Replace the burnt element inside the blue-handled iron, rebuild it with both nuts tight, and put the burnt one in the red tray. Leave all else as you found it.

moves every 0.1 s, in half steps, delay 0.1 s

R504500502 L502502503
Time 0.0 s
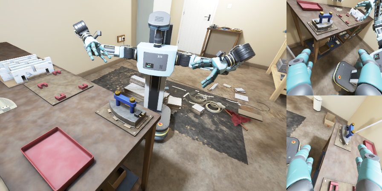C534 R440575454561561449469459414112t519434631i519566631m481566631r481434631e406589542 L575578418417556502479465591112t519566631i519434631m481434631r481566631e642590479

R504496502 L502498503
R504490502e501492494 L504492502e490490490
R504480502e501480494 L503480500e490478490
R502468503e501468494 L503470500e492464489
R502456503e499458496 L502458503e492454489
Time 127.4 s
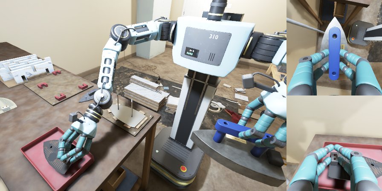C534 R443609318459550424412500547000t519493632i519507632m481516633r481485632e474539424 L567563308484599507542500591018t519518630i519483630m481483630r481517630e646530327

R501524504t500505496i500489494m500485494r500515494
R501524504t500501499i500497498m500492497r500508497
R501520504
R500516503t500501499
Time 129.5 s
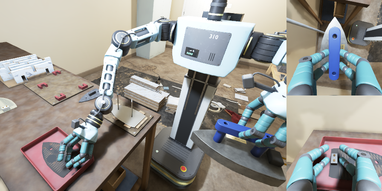C534 R443616318459550424412500547024t519480631i519520631m481520631r481480631e475545423 L567563308484599507542500591018t519518630i519483630m481483630r481517630e646530327

R504446509
R502430516498502501500
R481428536493506505500
R456440556489510508500
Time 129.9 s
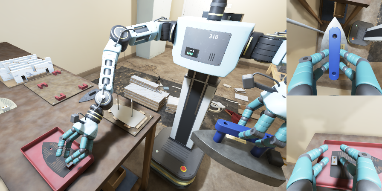C534 R443609319459550424412500547027t519478631i519522631m481522631r481478631e473539425 L567563308484599507542500591018t519518630i519483630m481483630r481517630e646530327

R429466573484514512500
R412490580480518514500
R406510585478518513500
R407520584476518515500
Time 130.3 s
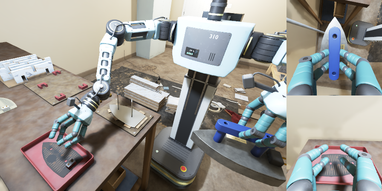C534 R435601327452543423415499553028t519478631i519522631m481522631r481478631e467537436 L567563308484598507542500591018t519518630i519483630m481483630r481517630e646530327

R421522571479516512500
R441518555485512510500
R464512533492508506500
R484504516495504503500
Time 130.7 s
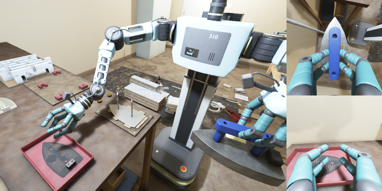C534 R420604340441529424421500561028t519478631i519522631m481522631r481478631e465545445 L567563308484599507542500591018t519518630i519483630m481483630r481517630e646530327

hold
hold
hold
hold
hold
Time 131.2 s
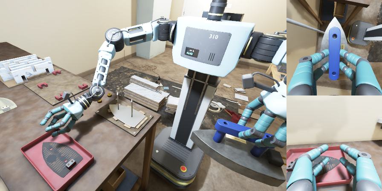C534 R416605343439526425422500563028t519478631i519522631m481522631r481478631e465547446 L567563308484599507542500591018t519518630i519483630m481483630r481517630e646530327

hold
R503498500
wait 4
B500496500
B500488501
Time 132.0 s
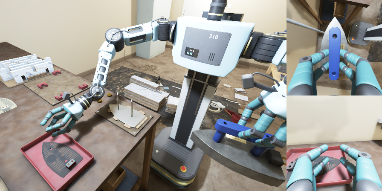C534 R417605343439526425422500563028t519478631i519522631m481522631r481478631e465547445 L567563308484599507542500591018t519518630i519483630m481483630r481517630e646530327

B501478503
B501469504
B502461504
B502453505
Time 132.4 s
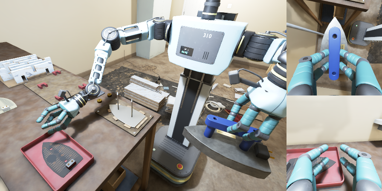C534 R411605346439526425422500563028t519478631i519522631m481522631r481478631e458547449 L562563312484598507542500591018t519518630i519483630m481483630r481517630e640530332

B502446506
B502441507
R501498504 B502437507
B502433507
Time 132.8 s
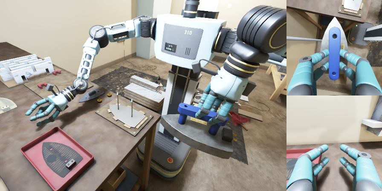C534 R392605357441526424421500561028t519478631i519522631m481522631r481478631e440547459 L543563326484599507540500592018t519518630i519483630m481483630r481517630e624530345

B503430508
B503428508
B503428508
B502429507
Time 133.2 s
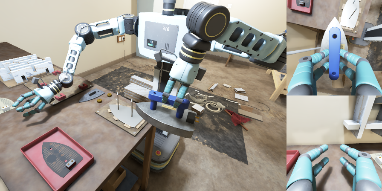C534 R373605367442526422420500560028t519478631i519522631m481522631r481478631e416547472 L525563340484599506538500592018t519518630i519483630m481483630r481517630e602530362

B503432508
B502436507
B502440507
B502446506
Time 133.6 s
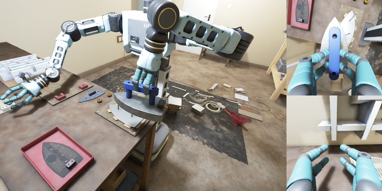C534 R348606381444526421418500558028t519478631i519522631m481522631r481478631e392547485 L500563356484599506536500593018t519518630i519483630m481483630r481517630e580530379

B502452506
B501460504
B501468503
B501477502
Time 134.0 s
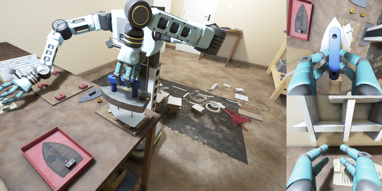C534 R333606388446526420417500556028t519478631i519522631m481522631r481478631e374547493 L485563366484599506535500594018t519518630i519483630m481483630r481517630e564530390

B501485502
hold
hold
hold
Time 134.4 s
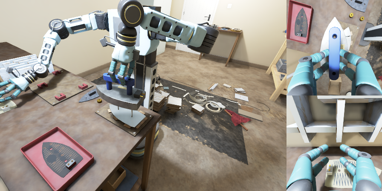C534 R329606390446526420417500556028t519478631i519522631m481522631r481478631e368547496 L482563368484599506534500594018t519518630i519483630m481483630r481517630e559530394

hold
hold
hold
hold
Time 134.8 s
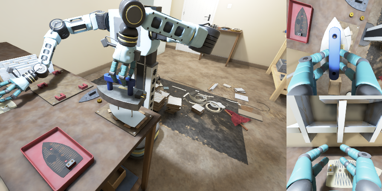C534 R330605389446526420417500556028t519478631i519522631m481522631r481478631e368547496 L482563368484599506534500594018t519518630i519483630m481483630r481517630e559530394

hold
R503500500
R506508498
R510522497
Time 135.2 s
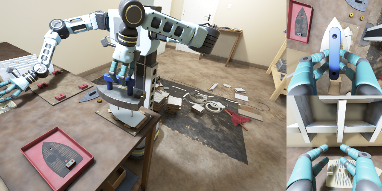C534 R330606389446526420417500556028t519478631i519522631m481522631r481478631e368547496 L482563368484599506534500594018t519518630i519483630m481483630r481517630e559530394

R515536494
R519546492
R514544492
R509540499
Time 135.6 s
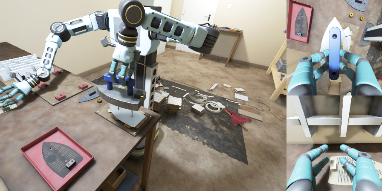C534 R332612388446526420417500556028t519478631i519522631m481522631r481478631e370550493 L482563368484599506534500594018t519518630i519483630m481483630r481517630e559530394

R502530503
R502520503
R500510503
hold
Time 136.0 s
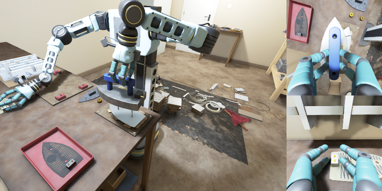C534 R333617387446526420417500556028t519478631i519522631m481522631r481478631e372555491 L482563368484599506534500594018t519518630i519483630m481483630r481517630e559530394

hold
hold
Rt500505500i500494500m500495500r500505500
hold
R502500503t500505500m500495500r500505500
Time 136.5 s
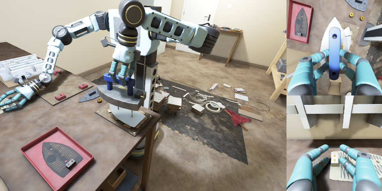C534 R332618387446526420417500556023t519481631i519520631m481520631r481480631e373555490 L482563368484599506534500594018t519518630i519483630m481483630r481517630e559530394

Rt500505500i500494500m500495500r500505500
Rt500505500i500494500m500495500r500505500
R500498503t500505500i500494500m500495500r500505500
Rt500505500i500494500m500500499r500501500
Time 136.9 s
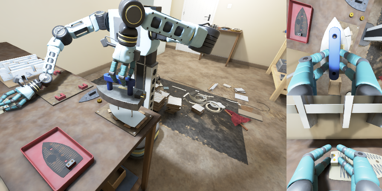C534 R333618387446526420417500556010t519487631i519513631m481516631r481484632e373555490 L482563368484599506534500594018t519518630i519483630m481483630r481517630e559530394

Rt500505500i500494500m500501500
Rt500505500i500494500r500500499
Rt500505500
Rt500506497i500490495m500487496r500514495
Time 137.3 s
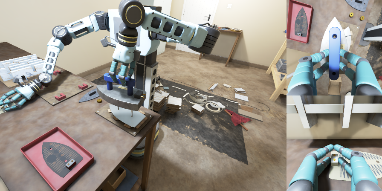C534 R332618387446526420417500556000t519492631i519507632m481517632r481484632e373555490 L482563368484599506534500594018t519518630i519483630m481483630r481517630e559530394

Rt500516490i500475484m500472486r500529486
Rt500510493i500482489m500480491r500521491
Rt500505497i500491495m500488495r500512495
Rt500502498i500494496m500489496r500510496
Rt500499500i500501499m500492498r500507498
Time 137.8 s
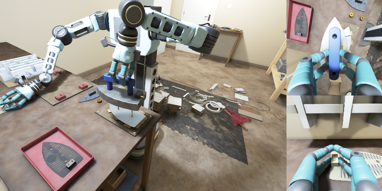C534 R332618387446526420417500556000t519493630i519505630m481516631r481486631e373555490 L482563368484599506534500594018t519518630i519483630m481483630r481517630e559530394

R502494503t500495501i500506501m500495500r500503500
R502490503t500495501i500507501r500503500
R507474510501500502500m500494499
R513454518502500503500m500493498r500505499
R519430530505500507500m500493498r500506499
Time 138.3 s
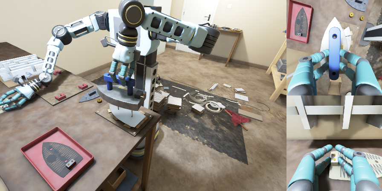C534 R333617388446526420417500556006t519489631i519510631m481516632r481485632e372554491 L482563368484599506534500594018t519518630i519483630m481483630r481517630e559530394

R527414537506500508500m500492497r500507498
R527414537506500508500t500501500i500499500m500491497r500508497
R523426533505500507500r500509497
R515452521m500490497r500510497
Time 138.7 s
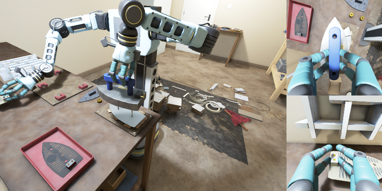C534 R336606392445526421417495556008t519488631i519512631m481515632r481485633e367545499 L482563368484599506534500594018t519518630i519483630m481483630r481517630e559530394

Rm500489496
Rr500511496
R501496502m500488495r500512496
Rm500487495
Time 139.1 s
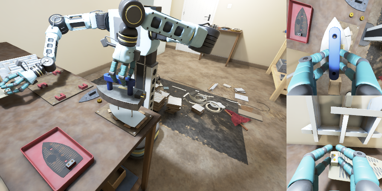C534 R338598396444526421417493556007t519489631i519511631m481515632r481485632e365541503 L482563368484599506534500594018t519518630i519483630m481483630r481517630e559530394

Rr500513495
Rm500486495r500514495
Rm500485494
Rr500515494
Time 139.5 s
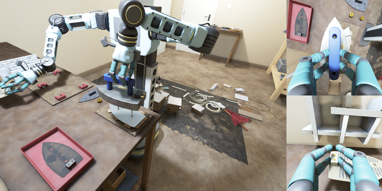C534 R338598396444526421417493556007t519489631i519511631m481515632r481485632e365541503 L482563368484599506534500594018t519518630i519483630m481483630r481517630e559530394

Rm500484494r500516494 B499503499
Rm500484493r500516493 B497510497
Rm500483493r500517493 B494520493
B490529490
Rm500482492r500518492 B487538487
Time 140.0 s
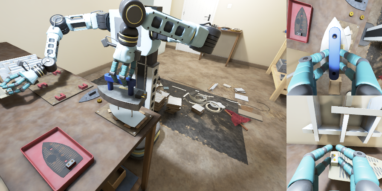C534 R340598396444526421418493556007t519489631i519511631m481515632r481486632e369541503 L483563368484599506535500594018t519518630i519483630m481483630r481517630e562530392

Rm500481492 B485545485
Rr500519491 B483552482
Rm500480491 B481558480
Rm500479491r500520491 B480563479
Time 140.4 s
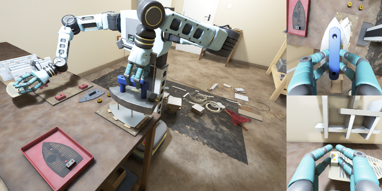C534 R355598398440526424420493560007t519489631i519511631m481515632r481486632e388541504 L497563363484599506539500592018t519518630i519483630m481483630r481517630e576530385

B479566478
Rm500478490r500521490 B479568477
B479569477
Rm500477489r500522490 B479568477
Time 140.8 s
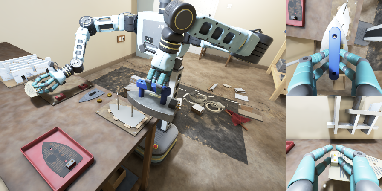C534 R374598400436526428424493564007t519489631i519511631m481514632r481486632e415541503 L514563357485599507544500590018t519518630i519483630m481483630r481517630e595530373

B479565478
Rm500476488r500523489 B480561479
B482557481
Rm500475488r500524489 B483551483
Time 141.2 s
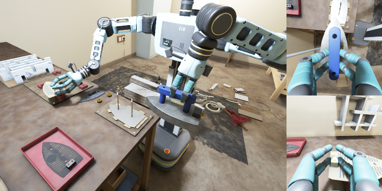C534 R398598400431526433429493570007t519489631i519511631m481514632r481486632e443541501 L535563347485598509551500586018t519518630i519483630m481483630r481517630e614530359

Rr500524488 B486544485
R498500504m500474487r500525488 B488536488
Lm500549450r500451454 B491527491
Rm500473486r500526487 B494518494
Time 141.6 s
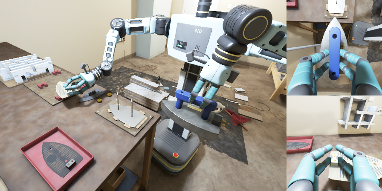C534 R413598399428526436432493573007t519489631i519511631m481514632r481486632e463541498 L547563340485598509554500584018t519518630i519483630m481483630r481517630e627530349

hold
Rm500472485
Rr500527486
Rm500471485r500528486
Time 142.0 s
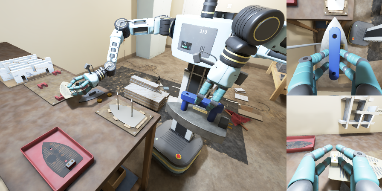C534 R416598399427526436433493574007t519489631i519511631m481514632r481486632e467541497 L550563338486598509555500583018t519518630i519483630m481483630r481517630e630530346

hold
Rm500470484r500529485
hold
hold
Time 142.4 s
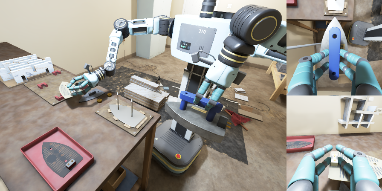C534 R416598399427526436433493574007t519489631i519511631m481514632r481486632e467541497 L550563339486599509555500583018t519518630i519483630m481483630r481517630e630530346

Rm500469483r500530484
hold
Rm500468482r500531483
hold
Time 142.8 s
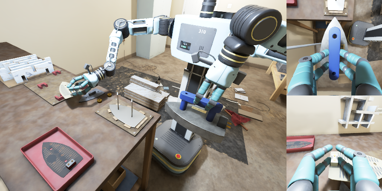C534 R416598399427526436433493574007t519489631i519511631m481514632r481486632e467541497 L549563339486599509555500583018t519518630i519483630m481483630r481517630e630530346

hold
R501480502m500467481r500532482
R501458502
R507428500r500533481
R518412497500498500500m500466480
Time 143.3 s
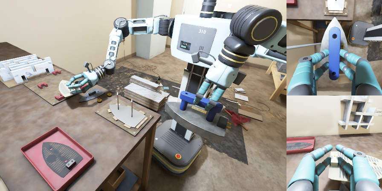C534 R416594399427526436433493574007t519489631i519511631m481514632r481486632e467540498 L549563339486599509555500583018t519518630i519483630m481483630r481517630e630530346

R549420490500496500500r500534481
R581440479501492502500m500465479r500534480
R608468472501490502500
R622486467501490502500r500535479
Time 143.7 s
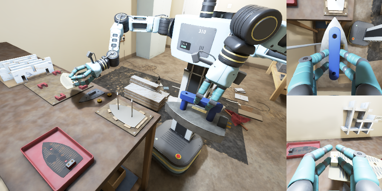C534 R425582397429526435431492572006t519489631i519511631m481514632r481486632e467534502 L549563339486599509555500583018t519518630i519483630m481483630r481517630e630530346

R626498466501490502500m500464478
R628502465500490500500r500536479
R628502465500488500500r500536478
R628502465501488502500m500463477e501502440
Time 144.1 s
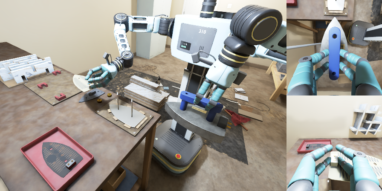C534 R444581391432527431427492568006t519489631i519511631m481514632r481486632e467533497 L549563339486599509555500583018t519518630i519483630m481483630r481517630e630530346

R629502467501488502500r500537477e504502433
R627502468501488502500e511504426
R627502468502488499500m500463476
R626502466502488499500e522500413
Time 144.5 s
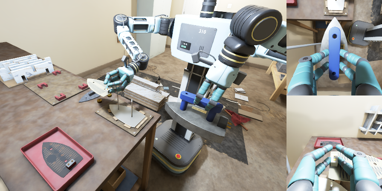C534 R469582384438527426422491562006t519489631i519511631m481514632r481486632e468534486 L550563339486599509555500583018t519518630i519483630m481483630r481517630e630530346

R626502466501488502500e532490403
R624500468501488502500
R606500473501490502500r500537476
R582500481e529502437
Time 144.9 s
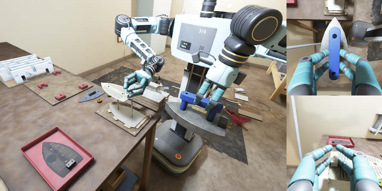C534 R490582378443527423418490557006t519489631i519511631m481514632r481486632e472533471 L550563339486599509555500583018t519518630i519483630m481483630r481517630e630530346

R547500491500496500500e520498463
Re510496483
hold
hold
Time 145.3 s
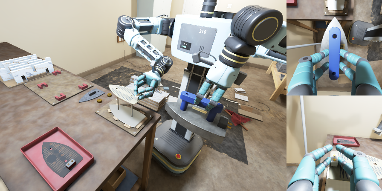C534 R499582376445527421417489555006t519489631i519511631m481514632r481486632e476533463 L550563339486599509555500583018t519518630i519483630m481483630r481517630e630530346

hold
Rr500538475
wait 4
R499504506
R499508506497500500500
